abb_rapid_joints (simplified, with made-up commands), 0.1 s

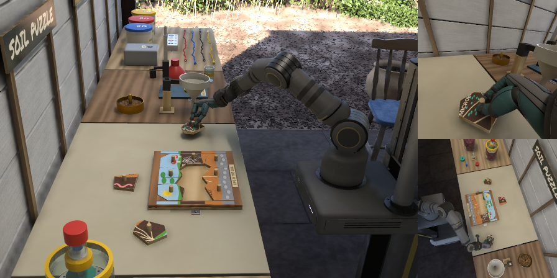R joints 23 51 -42 88 102 56 -55, 505 -353 900, 46 44 -77, 69 -72 0, 2, tips 13 27 105, 14 47 106, 6 37 55. Torso joints 521. Base. Camera 556 1181 1630, -6 -88 -46, -100 5 3
MoveAbsJ [23.0,51.0,-41.7,87.7,102.3,55.8,-54.7], v10, fine, tool0;
g_MoveTo 2.2;
Set_thumb [12.5,26.9,104.5];
Set_index [14.0,46.8,106.4];
Set_middle [5.6,36.6,55.2];
Set_torso [521.5];
Set_base [0.0,0.0,0.0];

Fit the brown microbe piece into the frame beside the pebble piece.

MoveAbsJ [8.5,38.0,-46.3,102.2,99.7,41.1,-51.0], v600, fine, tool0;
g_MoveTo 0.0;
Set_thumb [13.6,35.8,102.2];
Set_index [15.3,36.5,103.1];
Set_middle [5.6,36.6,53.5];
Set_base [0.1,-0.1,0.0];
